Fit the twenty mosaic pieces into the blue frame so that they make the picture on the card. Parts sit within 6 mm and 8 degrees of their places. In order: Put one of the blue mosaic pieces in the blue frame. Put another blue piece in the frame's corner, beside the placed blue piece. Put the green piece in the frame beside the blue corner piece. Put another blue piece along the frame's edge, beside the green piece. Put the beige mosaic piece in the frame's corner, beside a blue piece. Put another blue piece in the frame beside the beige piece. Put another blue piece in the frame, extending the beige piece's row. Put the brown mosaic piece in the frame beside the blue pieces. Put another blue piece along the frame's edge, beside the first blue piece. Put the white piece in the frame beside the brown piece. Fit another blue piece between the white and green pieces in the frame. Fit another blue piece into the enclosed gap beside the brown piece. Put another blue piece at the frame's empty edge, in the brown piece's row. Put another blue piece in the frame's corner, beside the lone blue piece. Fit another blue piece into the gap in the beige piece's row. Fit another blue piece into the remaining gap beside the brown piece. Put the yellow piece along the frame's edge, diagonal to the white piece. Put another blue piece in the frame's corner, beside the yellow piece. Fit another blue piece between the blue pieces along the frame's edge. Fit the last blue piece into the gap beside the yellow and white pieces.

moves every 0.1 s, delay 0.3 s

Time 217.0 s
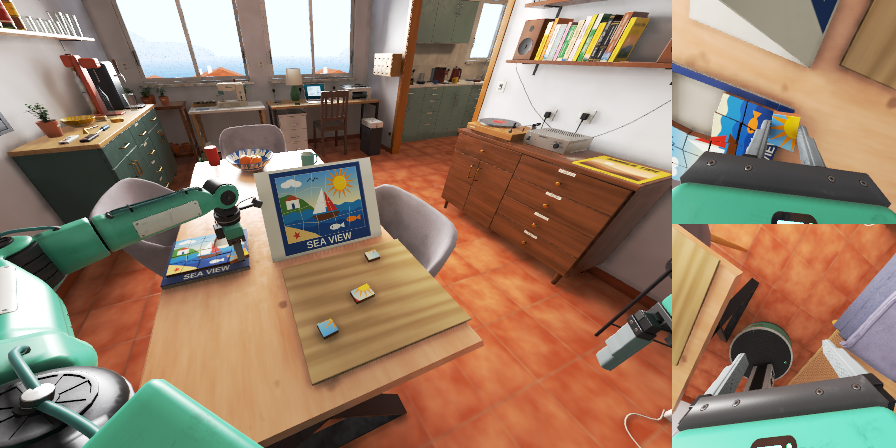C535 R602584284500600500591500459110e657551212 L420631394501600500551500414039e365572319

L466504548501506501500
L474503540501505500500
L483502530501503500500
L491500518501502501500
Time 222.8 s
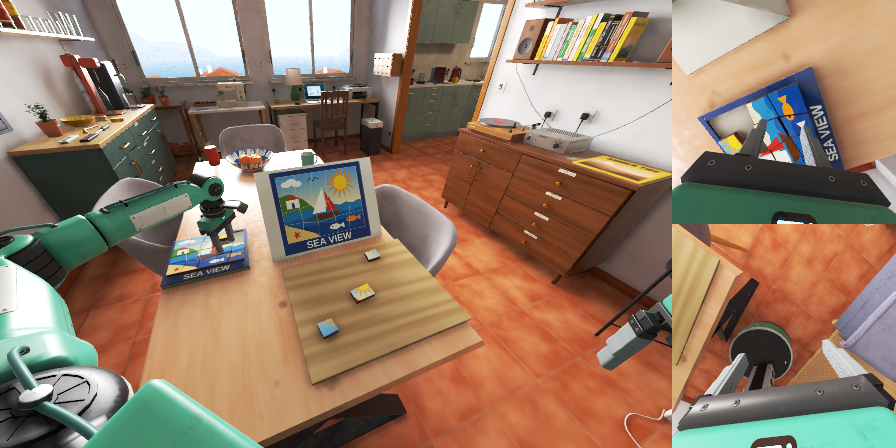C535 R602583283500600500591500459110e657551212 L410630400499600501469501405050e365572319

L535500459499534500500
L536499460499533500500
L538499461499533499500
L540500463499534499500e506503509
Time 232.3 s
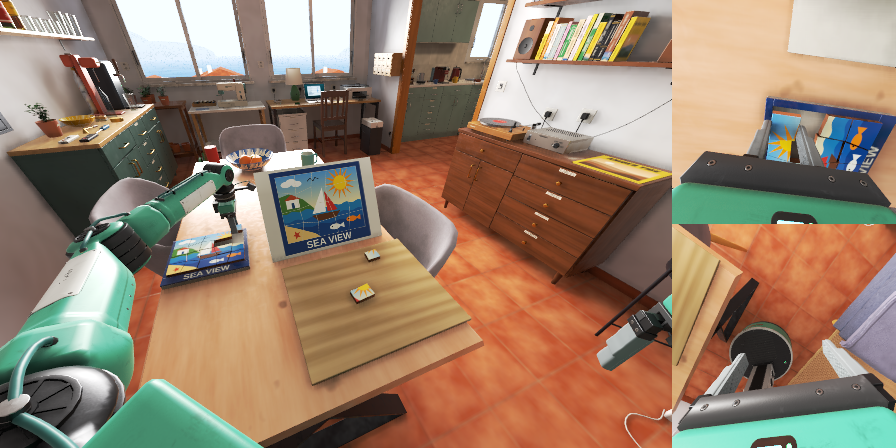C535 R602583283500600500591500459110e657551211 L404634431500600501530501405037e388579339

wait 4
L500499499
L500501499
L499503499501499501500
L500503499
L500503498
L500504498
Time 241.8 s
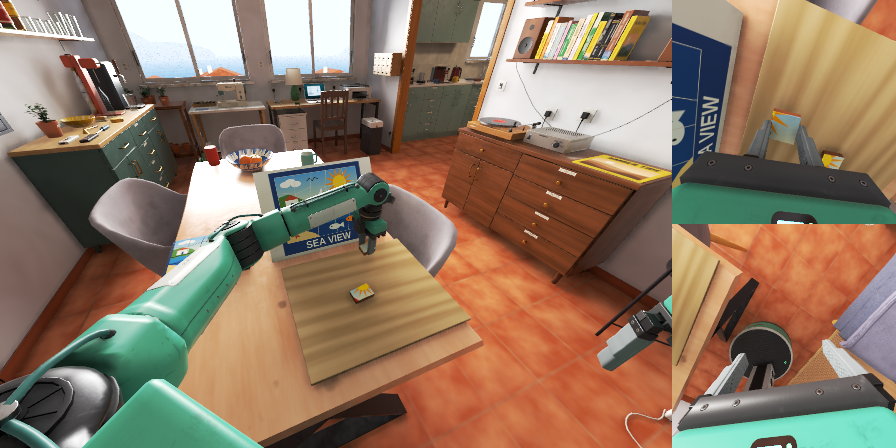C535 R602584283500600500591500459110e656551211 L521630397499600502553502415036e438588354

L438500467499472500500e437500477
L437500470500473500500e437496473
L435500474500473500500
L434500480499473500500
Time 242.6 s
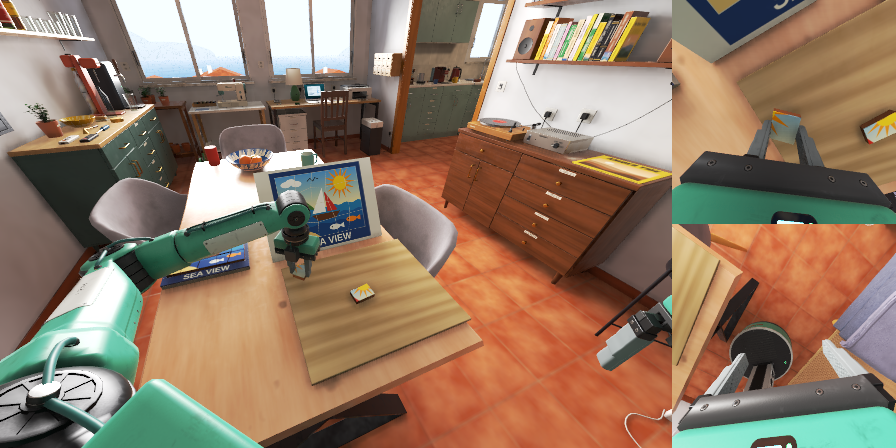C535 R602584283500600500591500459110e657551211 L467630370500600501598500483036e379587330

L439500526500478500500
L446501537500483500500
L452502546500489500500
L460503553500494500500
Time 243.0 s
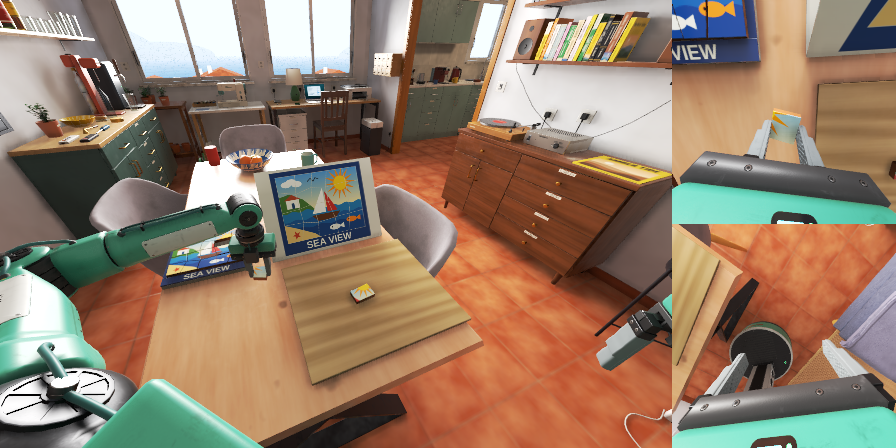C535 R602584284500600500591500459110e657551212 L442630372500600501599500517036e366577318

L467504557e518514520
L473505558
L479504556
L486503547
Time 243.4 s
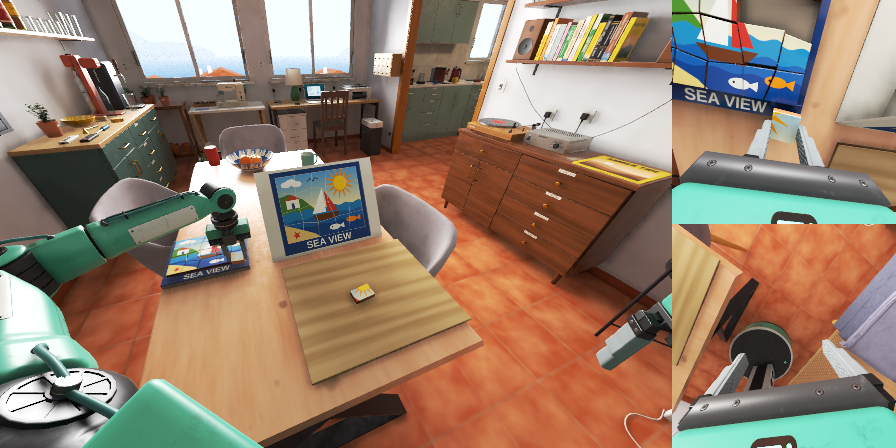C535 R602584284500600500591500459110e657551212 L420632392501600500594499535036e364576317

L492502535
L497500521
L499499510
L501499503
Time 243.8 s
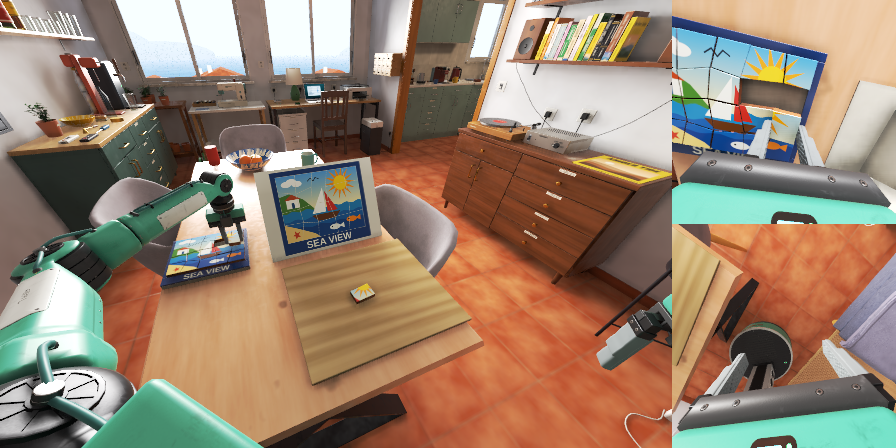C535 R602583283501600500591500459110e657551211 L410634415500600499593500536036e376582328

hold
L501498500
hold
hold
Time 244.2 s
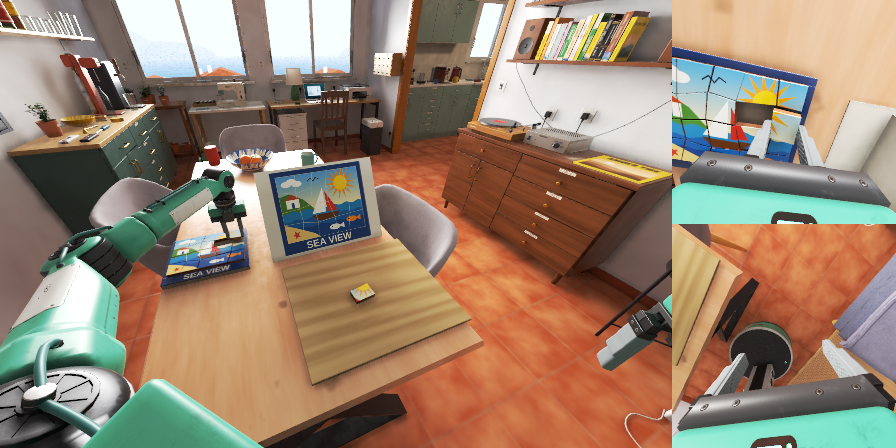C535 R602583283501600500591500459110e657551211 L409634421500600500594500535036e380583332

hold
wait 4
L502498498
hold
hold
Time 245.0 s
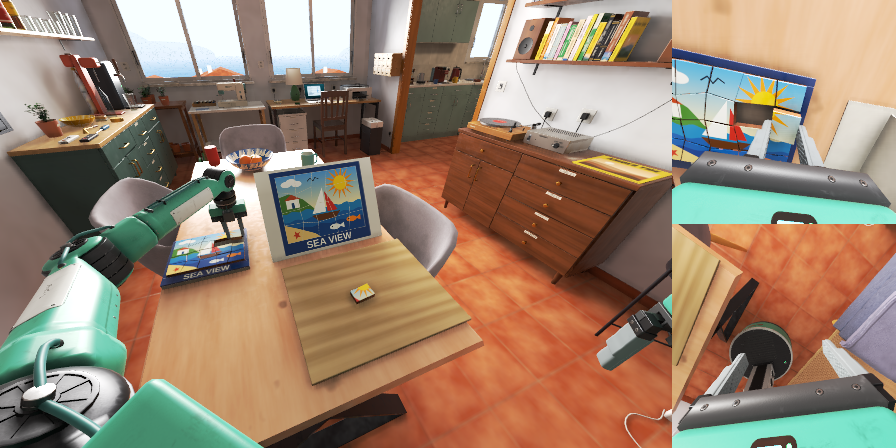C535 R602583283500600500591500459110e657551211 L409634421499600501594500535036e381583332

hold
L500500498
L501501497499500500500
L501502496
L501503497
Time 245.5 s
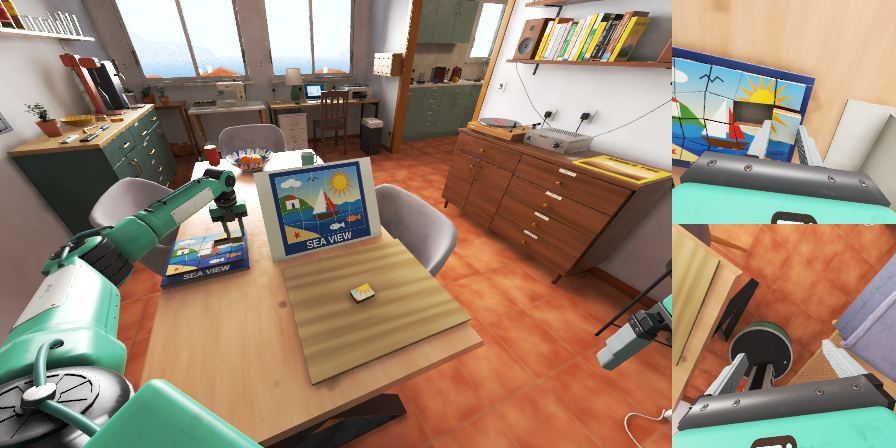C535 R602583283500600500591500459110e657551211 L409634421499600501594500535036e381583332

L500504498
L500504499
L500504499
L500504499
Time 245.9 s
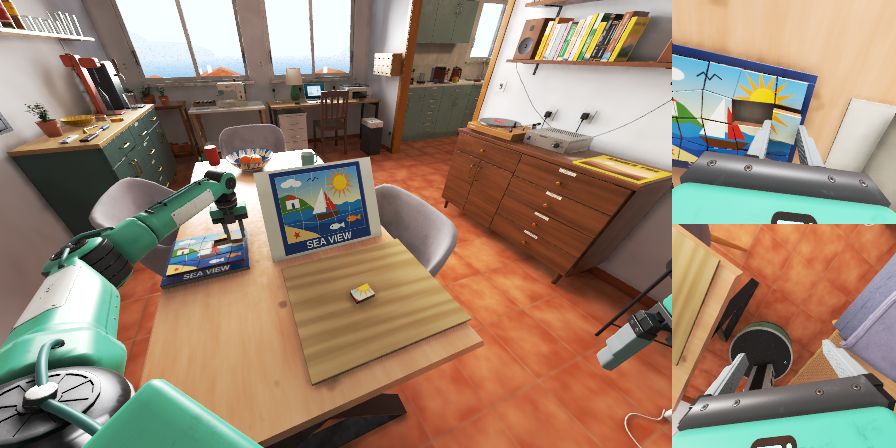C535 R602583283500600500591500459110e657551211 L409636420499600500594501535036e380584332

L501504499
L501504499
L501504499
L501504499
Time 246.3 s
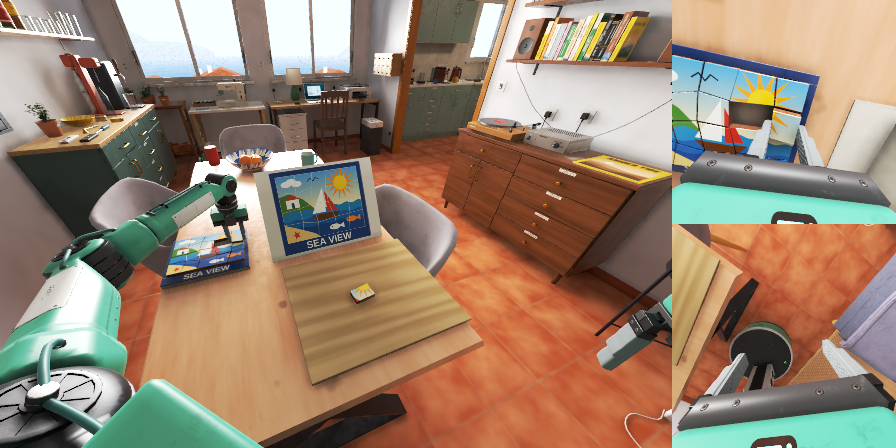C535 R602583283500600500591500459110e657551211 L409638420500600500594501535036e381584332

L500503499
L500499499
hold
hold
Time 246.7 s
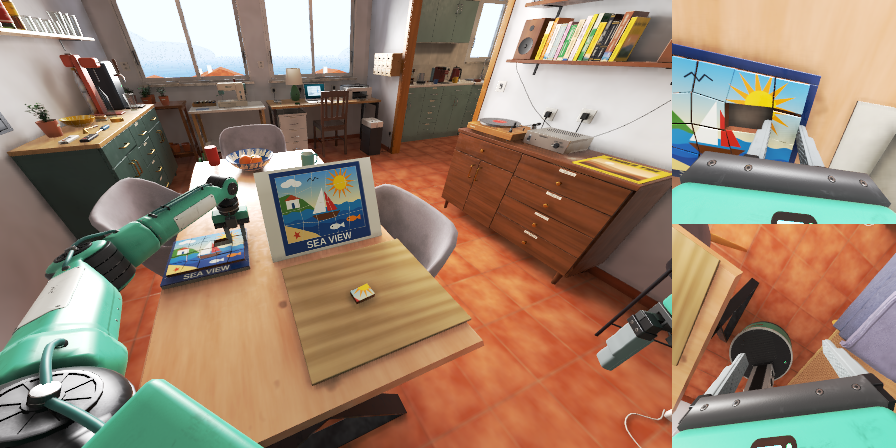C535 R602583283500600500591500459110e657551211 L410640420499600500594501535036e381585332

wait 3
L500499499500500500540
L500499499500500499540
L500499499500500499540
L500498499500500500525
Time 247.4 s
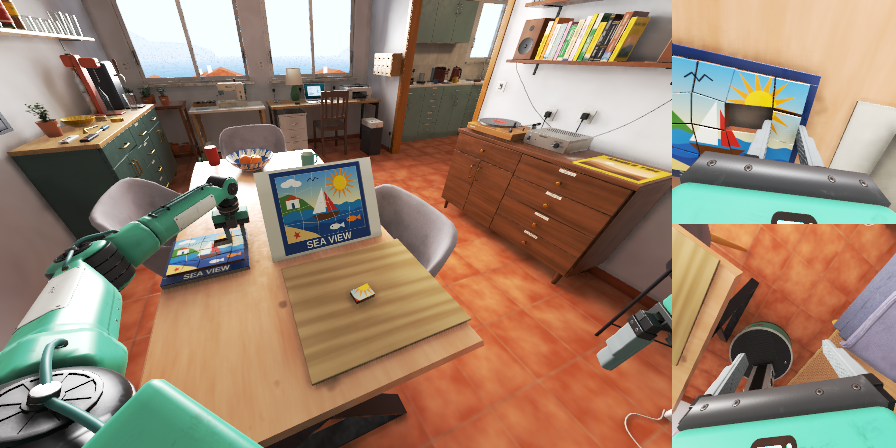C535 R602583283500600500591500459110e657551211 L410640420499600500594501535036e381585332

hold
hold
hold
L501499498
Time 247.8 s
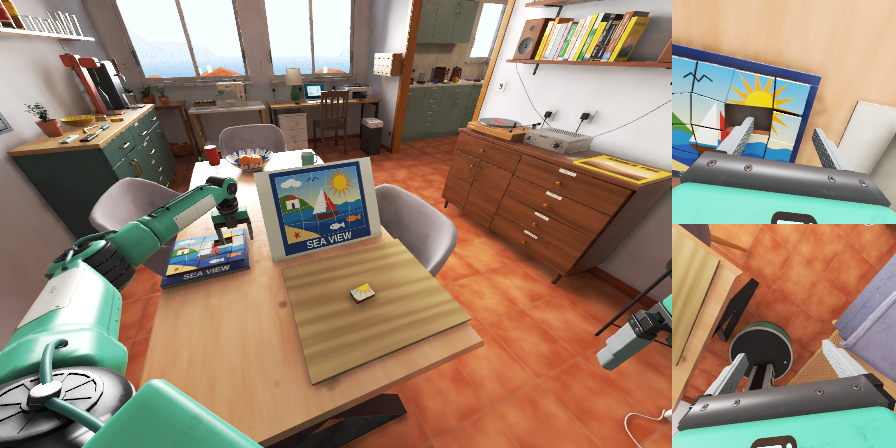C535 R602583283500600500591500459110e657551211 L410640420500600499594500535086e381585332

L501499496
L501498496
L501498496
hold
L501499497
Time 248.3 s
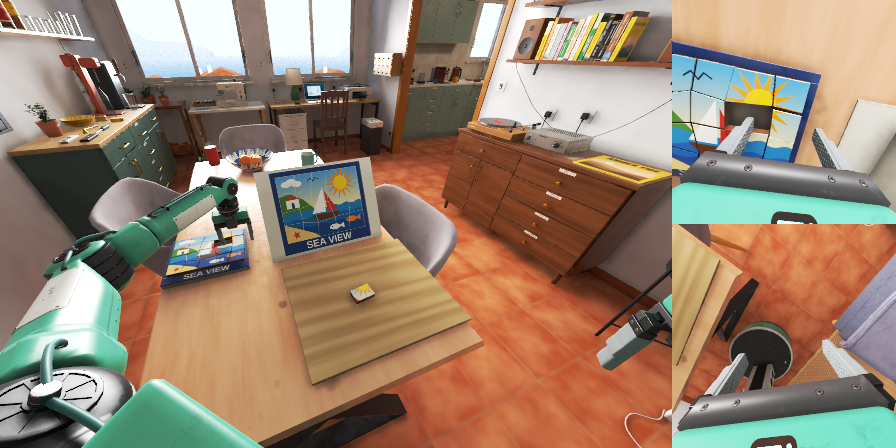C535 R602583283500600500591500459110e657551211 L410640420500600499594500535086e381585332

hold
hold
hold
L500494499
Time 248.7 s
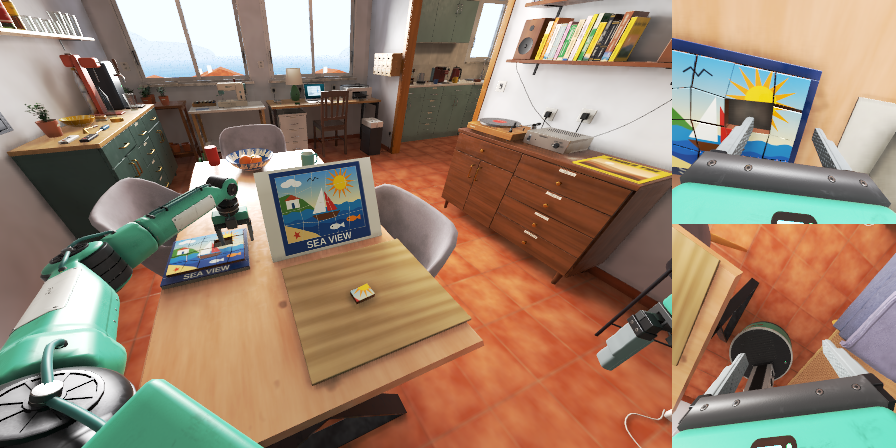C535 R602583283500600500591500459110e657551211 L410640419500600499594500535086e380585331

L500489500500500500485
L500484498
L501482492
L505482477
L510486461
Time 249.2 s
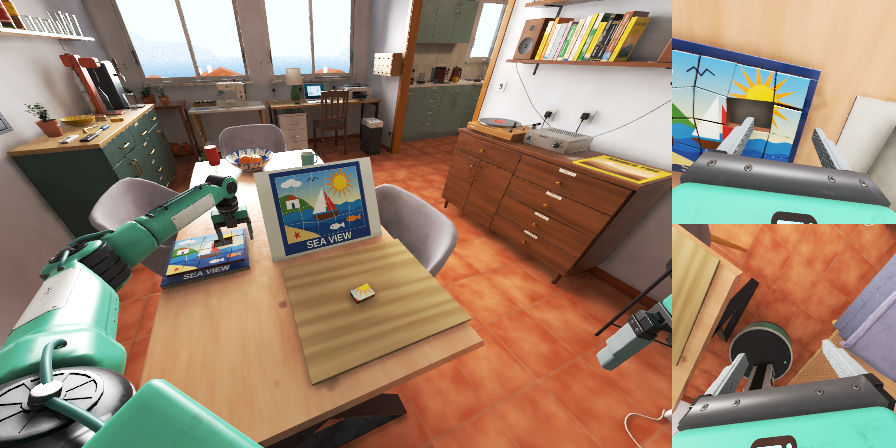C535 R602583283500600500591500459110e657551211 L410638419500600499594500535076e380585331

L517491448500499500500
L525496440500498500500
L535498440
L542499445500499500500
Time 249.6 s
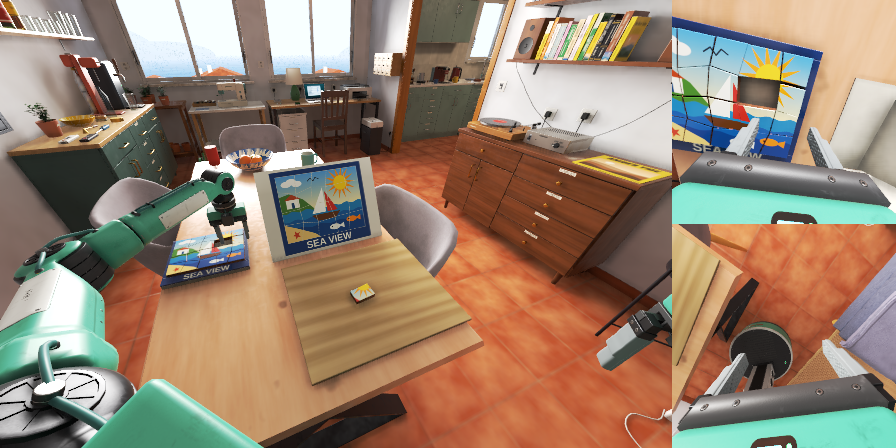C535 R602583283500600500591500459110e657551211 L412632410500600500594500535071e373581326

L549500452
L554500458499499499500e509510509
L559500464499498499500e518517518
L561499470
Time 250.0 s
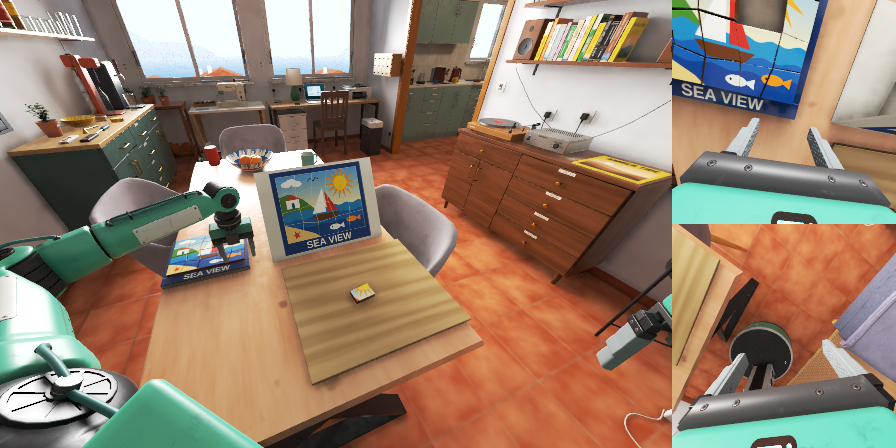C535 R602583284500600500591500459110e657551212 L426631386499600500593500537071e364576317

L564500475500499500500
L565500479500499500500
L567501484500499499500
L567502488500498499500e556524532
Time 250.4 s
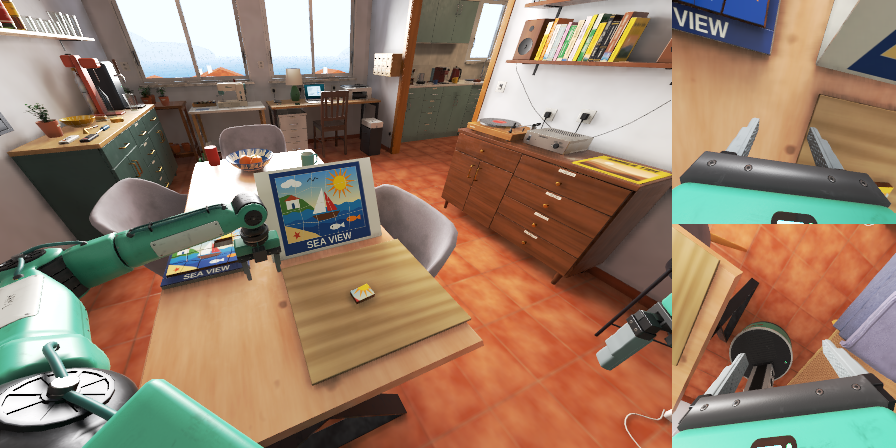C535 R602584284501600500591500459110e657551212 L451631371500600500592500539071e371583323

L567503491e557511532
L567503493e558500531
L565503496500499499500e558497527
L561503498e557502520
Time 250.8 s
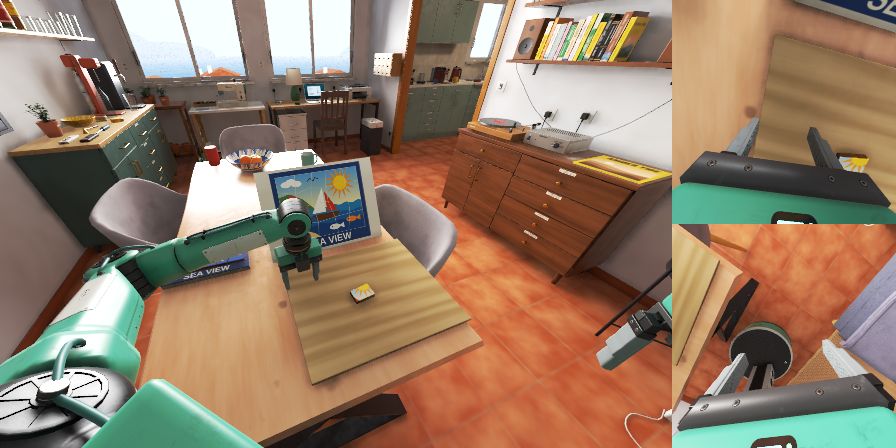C535 R602583283501600500591500459110e657551212 L479632364500600499591500541071e392595337

L550502499500499499500e549505513
L537502500e538503508
L521501501e522502504
L509500500
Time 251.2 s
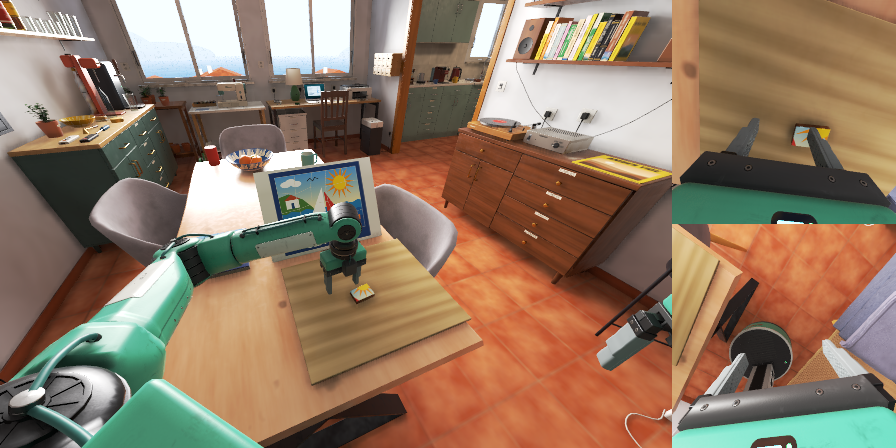C535 R602584283500600500591500459110e657551212 L507633362500600499591500542071e416595348

L502499500
hold
hold
hold
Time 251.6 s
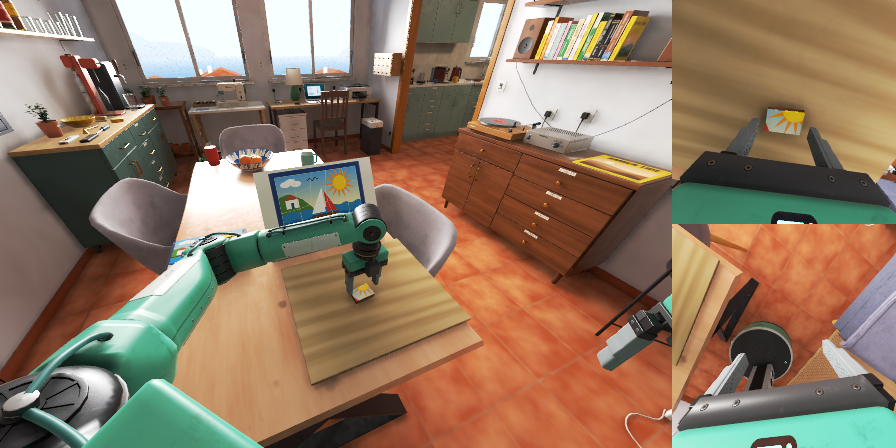C535 R602583283500600500591500459110e657551211 L518634362500600499590500543071e427596350

hold
L499500499
hold
L498500500
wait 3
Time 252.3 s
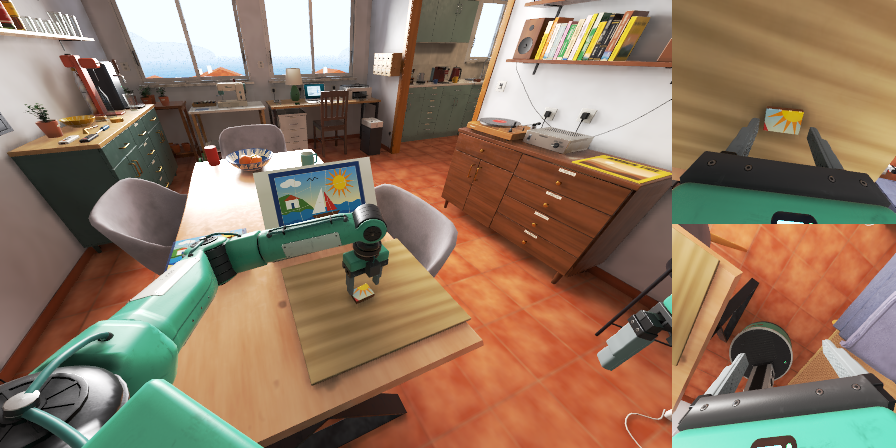C535 R602583283500600500591500459110e657551211 L518634362501600499590500543071e427596350

L500499499
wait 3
L499502499500499500500
L499505499
L499509499
L499511499
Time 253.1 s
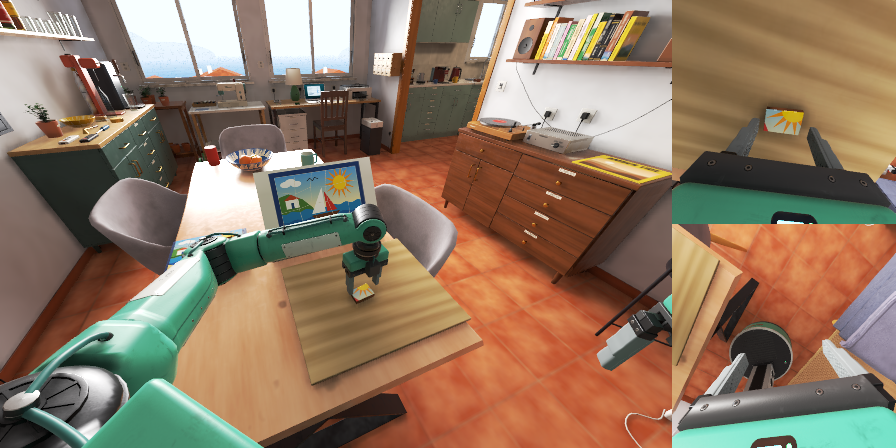C535 R602583283500600500591500459110e657551211 L518634362501600499590500543071e427596350

L498510499
L499506500
L499503500
hold
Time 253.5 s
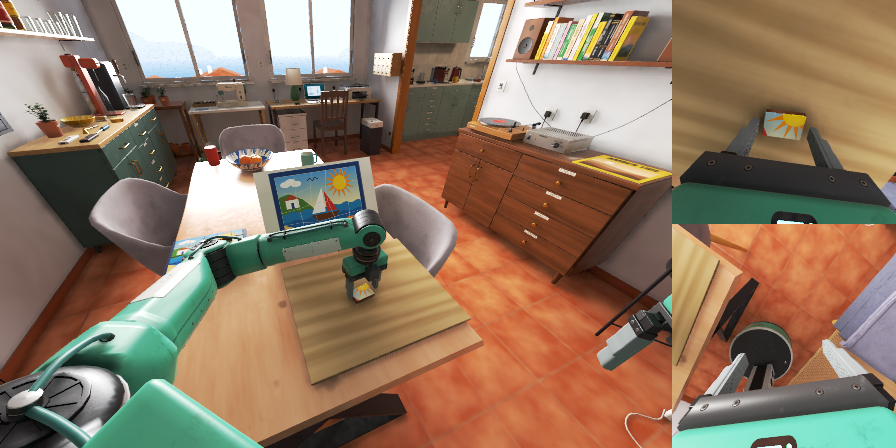C535 R602583283500600500591500459110e657551211 L518639362500600499590500543071e427598350

hold
L499499499501500500474
hold
hold
